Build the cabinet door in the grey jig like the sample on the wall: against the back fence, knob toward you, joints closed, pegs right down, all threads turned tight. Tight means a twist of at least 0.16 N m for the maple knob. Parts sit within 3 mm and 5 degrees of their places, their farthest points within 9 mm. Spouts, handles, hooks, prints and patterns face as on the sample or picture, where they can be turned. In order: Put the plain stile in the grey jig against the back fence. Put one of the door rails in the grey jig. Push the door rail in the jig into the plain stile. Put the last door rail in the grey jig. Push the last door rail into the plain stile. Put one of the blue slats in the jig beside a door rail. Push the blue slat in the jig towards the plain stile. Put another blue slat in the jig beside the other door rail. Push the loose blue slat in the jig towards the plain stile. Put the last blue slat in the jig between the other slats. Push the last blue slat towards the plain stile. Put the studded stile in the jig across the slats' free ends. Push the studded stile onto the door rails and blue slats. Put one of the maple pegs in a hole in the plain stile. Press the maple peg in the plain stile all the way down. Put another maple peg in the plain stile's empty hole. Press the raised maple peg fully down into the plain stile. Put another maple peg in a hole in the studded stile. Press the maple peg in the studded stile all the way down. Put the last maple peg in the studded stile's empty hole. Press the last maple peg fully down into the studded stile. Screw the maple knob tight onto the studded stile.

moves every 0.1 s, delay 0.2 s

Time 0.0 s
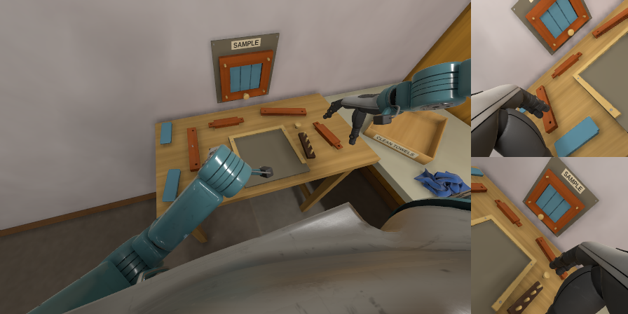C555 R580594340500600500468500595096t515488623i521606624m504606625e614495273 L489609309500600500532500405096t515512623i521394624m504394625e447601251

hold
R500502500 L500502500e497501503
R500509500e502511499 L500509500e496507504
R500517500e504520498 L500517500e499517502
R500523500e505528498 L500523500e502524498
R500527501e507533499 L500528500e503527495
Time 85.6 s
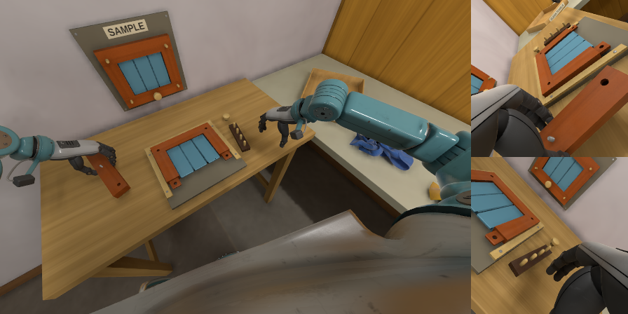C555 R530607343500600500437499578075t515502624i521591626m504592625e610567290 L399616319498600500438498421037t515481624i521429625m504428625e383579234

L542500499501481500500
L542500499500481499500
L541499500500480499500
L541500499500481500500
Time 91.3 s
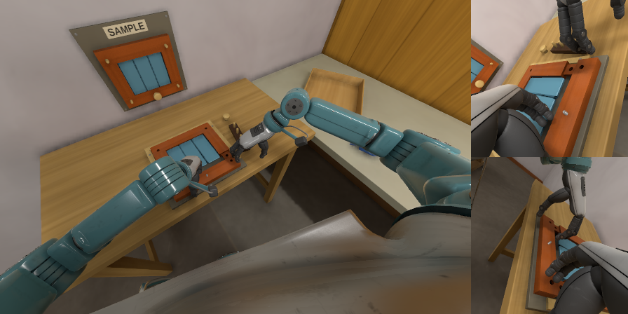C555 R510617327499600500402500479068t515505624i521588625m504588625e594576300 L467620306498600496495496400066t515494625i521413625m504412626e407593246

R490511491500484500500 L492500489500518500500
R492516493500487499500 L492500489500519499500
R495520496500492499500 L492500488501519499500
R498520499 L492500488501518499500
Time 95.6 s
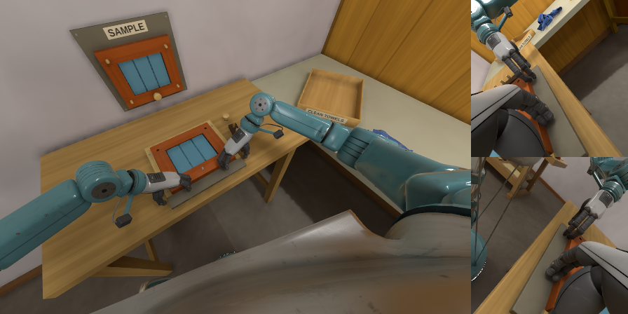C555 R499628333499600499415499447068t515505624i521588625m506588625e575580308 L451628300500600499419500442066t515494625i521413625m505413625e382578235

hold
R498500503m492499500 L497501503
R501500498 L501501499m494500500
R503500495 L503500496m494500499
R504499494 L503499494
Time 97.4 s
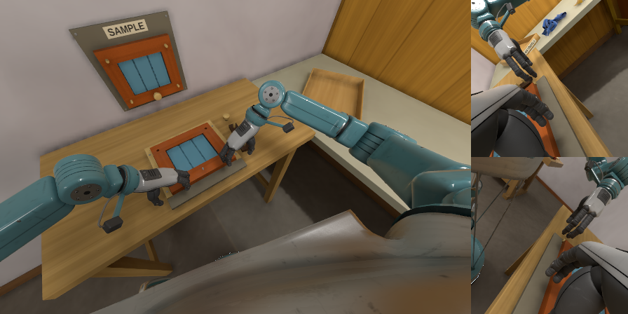C555 R502616328499600500413500451068t515505624i521588625m504588625e582576307 L454616295500600500421500439066t515494625i521413625m504413625e381575235

Rt500485499i495514499m502460462
Rt500487499i496511498m502471459
hold
Rt500497499
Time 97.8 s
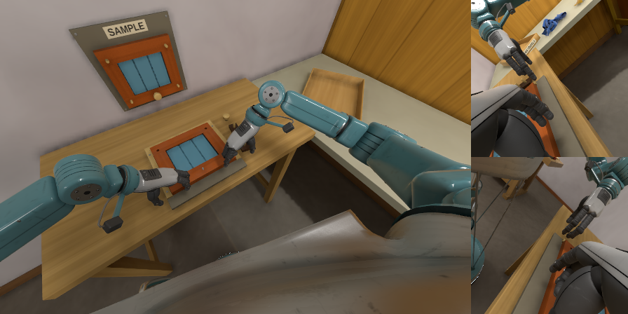C555 R502616328499600500413500451070t515489623i516605624m506545584e582576307 L454616295500600500421500439066t515494625i521413625m504413625e381575235

Rm500499494
Rm500500495
hold
hold
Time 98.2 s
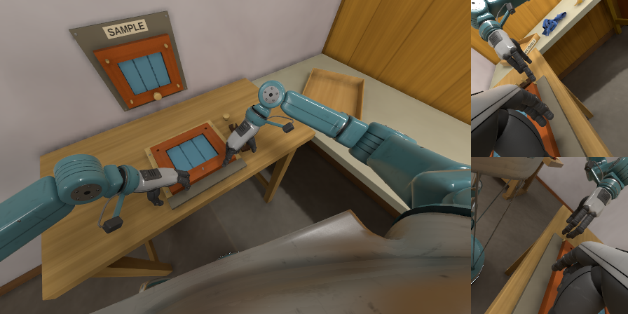C555 R502616328499600500413500451071t515488623i515605624m506543575e582576307 L454616295500600500421500439066t515494625i521413625m504413625e381575235

R500500501499498501500t500506502i500498501 L494499499501500498500
R501500502499496502500t501513501i500493501 L485497497502500497500
R503500503498493503500t501516501i500488501 L471494494502500497500
R504500504498491503500t500512500i500487500 L459492491502499498500
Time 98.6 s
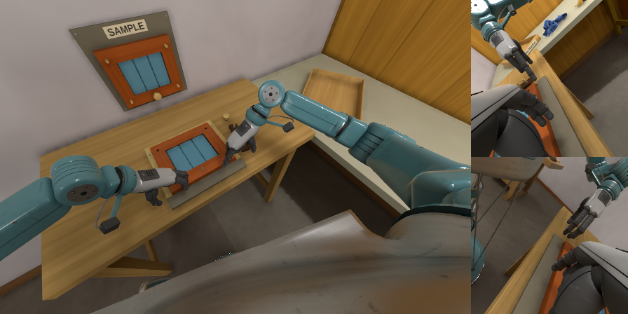C555 R503616328498600499415498448064t515493624i515602625m506543574e582577307 L451615295502600501421502439066t515494625i521413625m504413625e378573231

R503500504499492502500t500511500i500488500 L451491489502499498500
R502500503499494501500t500512500i500487500 L447490488502499498500
R501500502499496501500t500512500i500487500 L445490489501499498500
R501500501t500511500i500488500 L445490489501499498500
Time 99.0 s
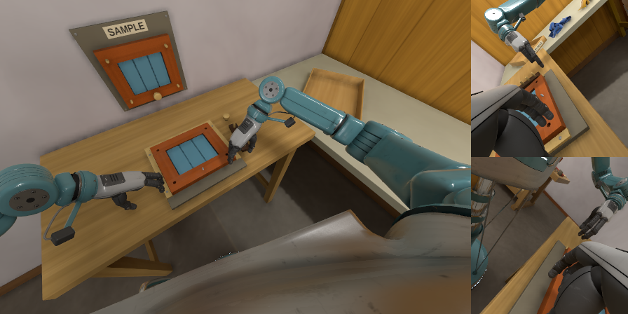C555 R504616330495600497421494439040t515510624i515585625m506543574e580576308 L431611291505600504421507439066t515494625i521413625m504413625e370562216

Rt500509500i500488500 L446490489502499498500
Rt500508500i500489500 L447489488502499498500
Rt500508500i500495500 L449490489501499498500
Rt500503500i500496500 L453491490501500498500
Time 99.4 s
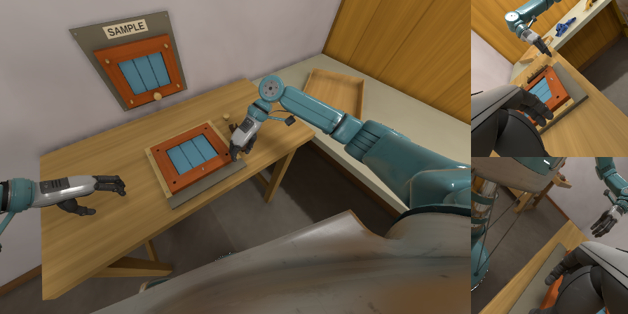C555 R504616330494600496422493438018t515523625i516569625m506543574e579576308 L405606286509599507423512437066t515494625i521413625m504413625e367550202

Rt500503500 L464493492501500499500
Rt500504499i500493499 L475495494501500499500
Rt500502500i500499500 L487498497
hold
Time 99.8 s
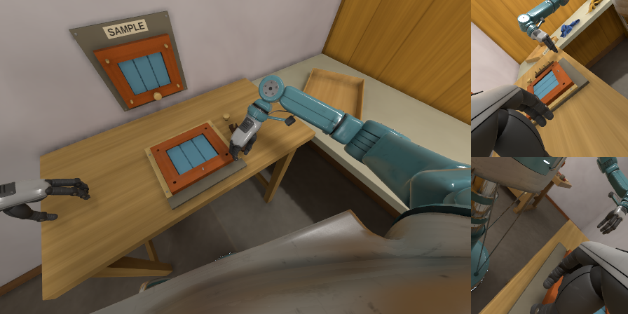C555 R504616330494600496422493438013t515527624i516566625m506543574e580576308 L392603283511599509423514437066t515494625i521413625m504413625e367544197

Ri499502500
hold
hold
B505495505
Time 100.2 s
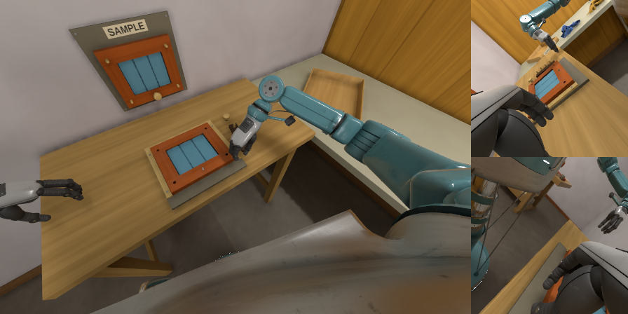C555 R504616330494600496422493438012t515527625i515566625m506543574e579576308 L391603283511599509423514437066t515494625i521413625m504413625e367544197

B513485512
B521475521
B528466528
B535460533
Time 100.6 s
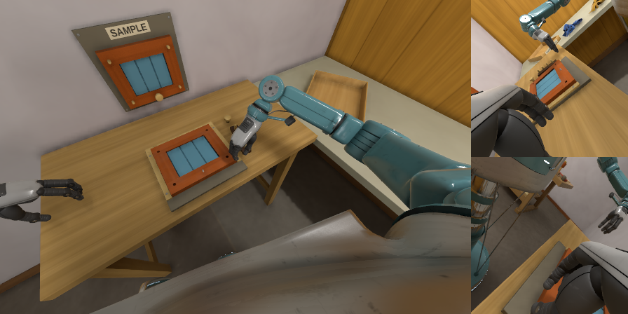C555 R504616330494600496422493438012t515527625i515566625m506543574e580576308 L391603283511599509423514437066t515494625i521413625m504413625e367544198

B539457537
B540455539
B538456538
B535459535
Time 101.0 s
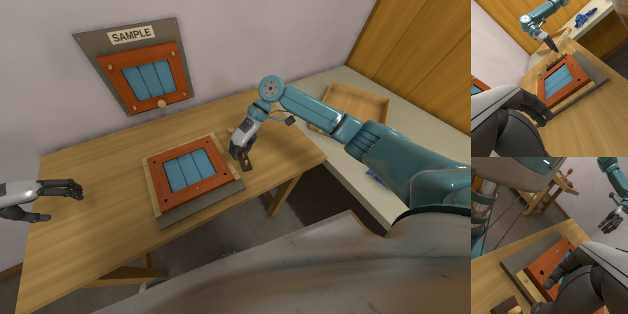C555 R504616330494600496422493438012t515527625i515566625m506543574e580576308 L391603283511599509423514437066t515494625i521413625m504413625e367544197

B531465530
B525472524
B516481516
B507491508
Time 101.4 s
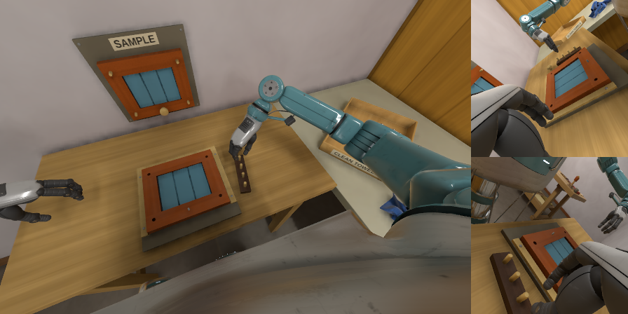C555 R504616330494600496422493438012t515527625i515566625m506543574e579576307 L391603283511599509423514437066t515494625i521413625m504413625e367544196

hold
hold
hold
hold
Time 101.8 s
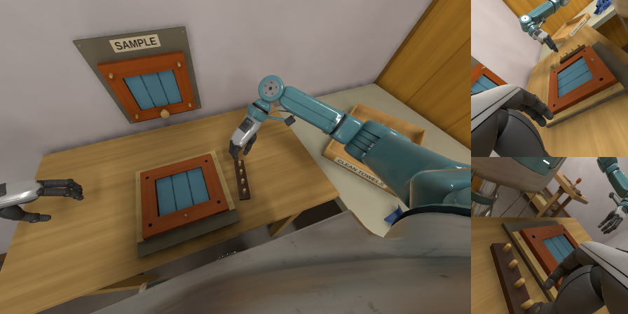C555 R504616330494600496422493438012t515527625i515566625m506543574e580576308 L391603283511599509423514437066t515494625i521413625m504413625e367544197

hold
hold
R498507500
R497514500500500499500
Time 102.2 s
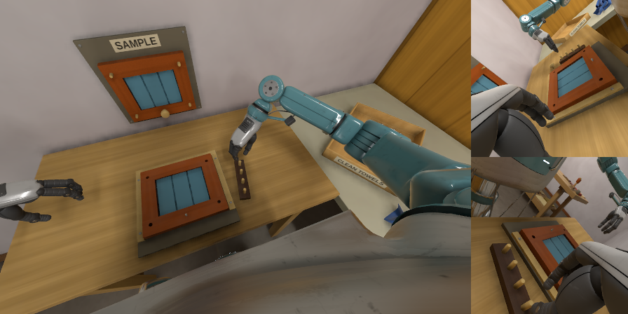C555 R504616330494600496422493438012t515527625i515566625m506543574e580576308 L391603283511599509423514437066t515494625i521413625m504413625e367544197

R497517500
R498516500
R499515500
R500513500
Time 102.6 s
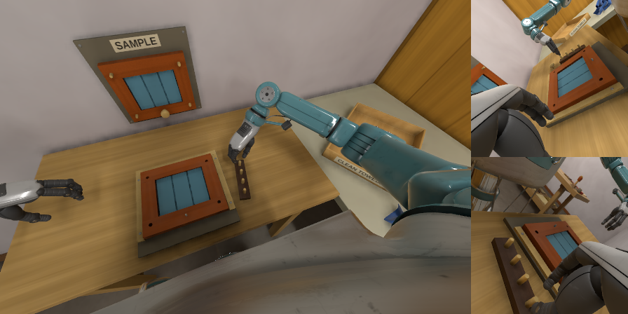C555 R503623330495600496422494438012t515527625i515566625m506543574e578578307 L391603283511599509423514437066t515494625i521413625m504413625e367544197

hold
R500502500
hold
hold
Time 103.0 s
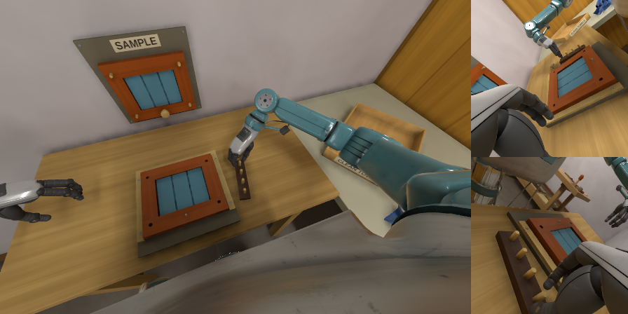C555 R503626330495600496422494438012t515527625i515566625m506543574e577580307 L391603283511599509423514437066t515494625i521413625m504413625e367544197

Rt500506500i500496501
hold
Rt500506500i501495500
Rt500505500i501492500
Rt500505500
Rt499505500i500493500
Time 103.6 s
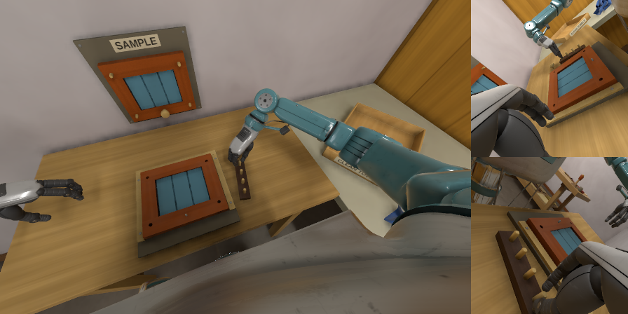C555 R503625330495600496422494438003t516534625i516560626m506543574e577580307 L391603283511599509423514437066t515494625i521413625m504413625e367544197

Rt500501499
R500501500t500507498i501491497m500500499
Rt502513495i503486494m501500497
Rt502518494i503484493
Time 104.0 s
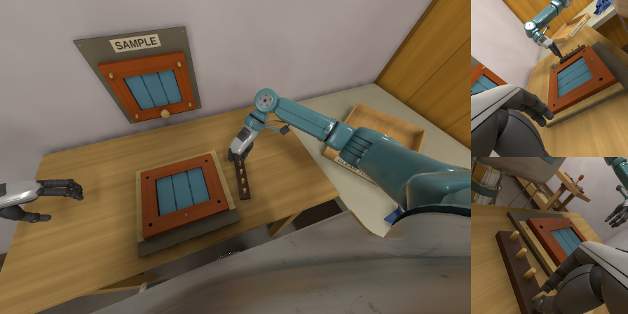C555 R503626330495600496422494438000t515535625i516555626m506543574e577580307 L391603283511599509423514437066t515494625i521413625m504413625e367544197

Rm500500497
R500501499i502484494m500500497
Rm500500497
Rm500500497
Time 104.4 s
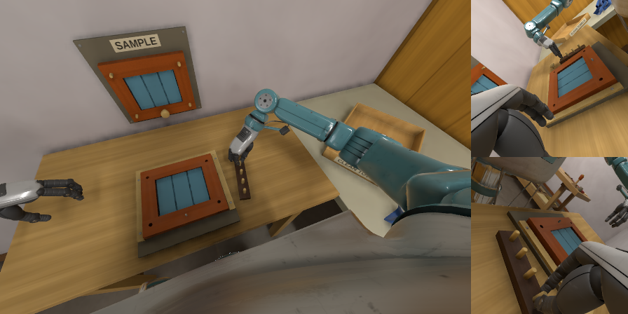C555 R503626330495600496422494438000t515536624i516555626m506544570e577580306 L391603283511599509423514437066t515494625i521413625m504413625e367544197

hold
Rm500500497
R501496500
R501488500
R497477499t503517494m500500497
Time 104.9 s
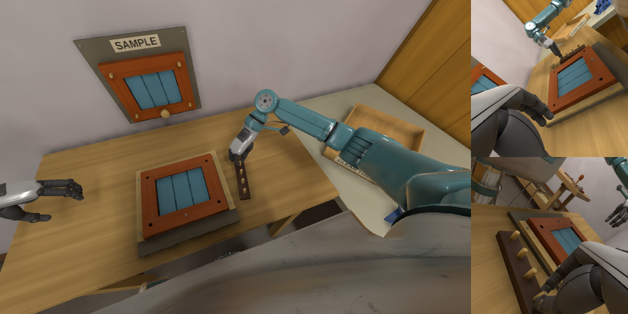C555 R503624330495600496422494438000t515536624i516555626m506544566e577579306 L391603283511599509423514437066t515494625i521413625m504413625e367544197

R493468499500501500500
R482469497500502500500
R466479493500504500500m500501499
R454490491499506500500
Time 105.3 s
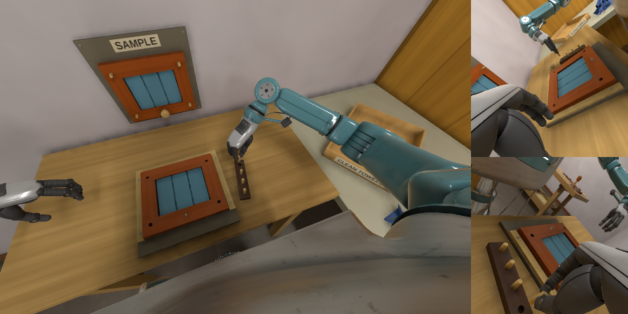C555 R497613329495600497421494439000t515536624i516555626m507544563e576576309 L391603283511599509423514437066t515494625i521413625m504413625e367544197

R449496491500507500500
R449500490500507500500
R449500490500506500500
R448500490500506500500
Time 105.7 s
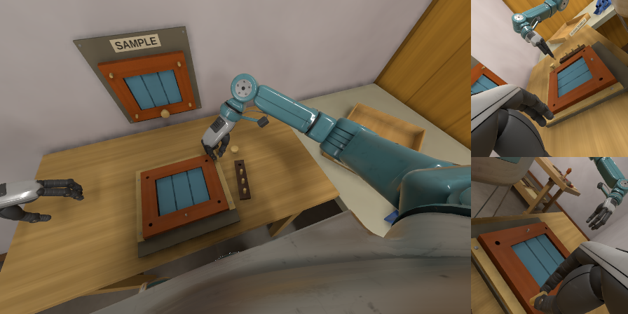C555 R476611325495600496415494447000t515536624i516555626m507545563e561577312 L391603283511599509423514437066t515494625i521413625m504413625e367544197

R448500490501507501500
R449500489501507501500
R449500490500507500500e460493496
R448500490500507500500e458490494
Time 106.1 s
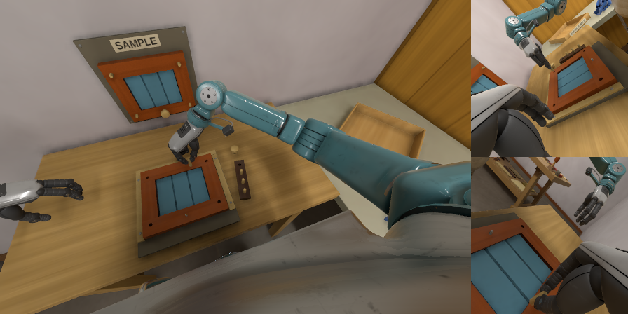C555 R453611321495600497410494456000t515536624i516555626m507545563e543577311 L391603283511599509423514437066t515494625i521413625m504413625e367544197

R448500490500507501500e458489492
R450500490500506501500e461483493
R454502491501506501500e464476495
R466506494501505500500e472479495
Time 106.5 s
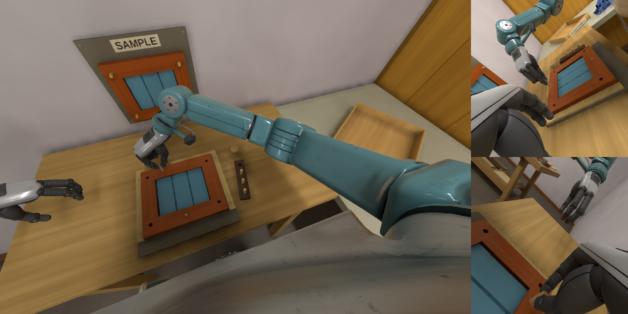C555 R431611317495600497407494464000t515536624i516555626m507545563e525571309 L391603283511599509423514437066t515494625i521413625m504413625e367544197

R482513497e485490495
R494514499500501501500e495498498
R499507501
hold
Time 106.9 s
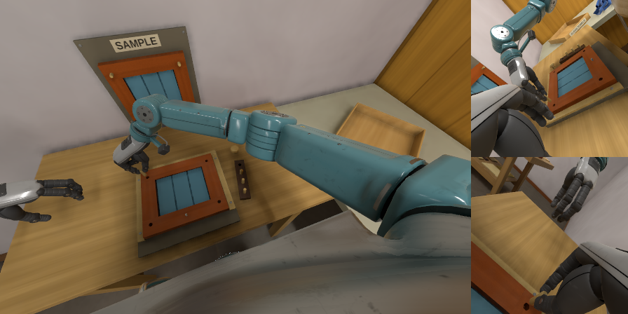C555 R424616315495600498405494468000t515536624i516555626m507545563e517566307 L391603283511599509423514437066t515494625i521413625m504413625e367544197

hold
R500504500501500500500
R500508501e501500500
R500509501501500501500e501499501
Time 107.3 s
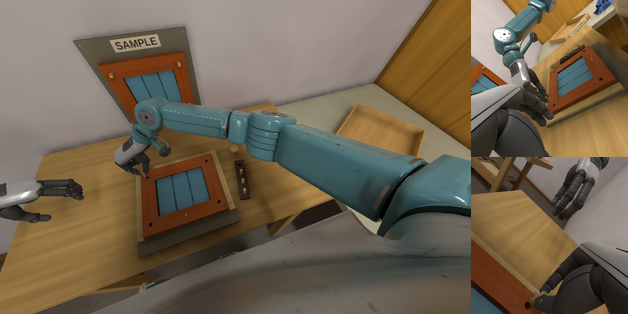C555 R424617315495600498405494468000t515536624i516555626m507545563e517566307 L391603283511599509423514437066t515494625i521413625m504413625e367544197

R500507501e501499501
R501506500e500499501
R501505500e500498502
Re500499501
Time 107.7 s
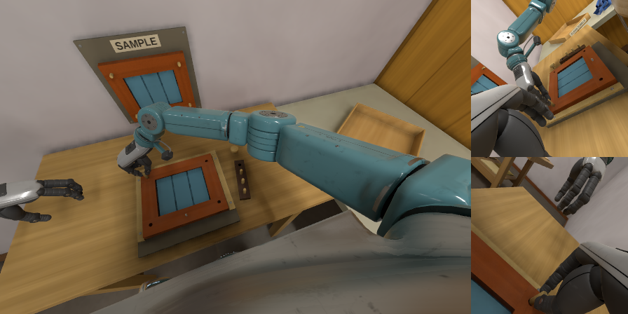C555 R424620316494600499406494468000t515537624i516555626m507545563e517565307 L391603283511599509423514437066t515494625i521413625m504413625e367544197

hold
hold
hold
Rt502508497i502492497
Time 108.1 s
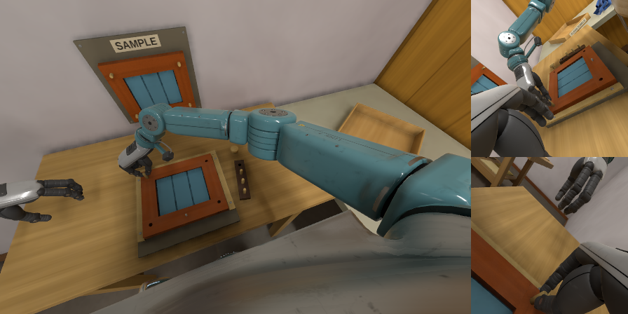C555 R424620316493600499406494468000t515536624i516556626m507545563e517565308 L391603283511599509423514437066t515494625i521413625m504413625e367544197

R500501500t501500500i500499500
Rt500499500i500501500
Rt500499500i500501500
Rt500498500i500502500
R500499500t500497500i500503500
R501494500t500494500i499507499m500499504e501493505
R501489500t500496500i499506499e502489507
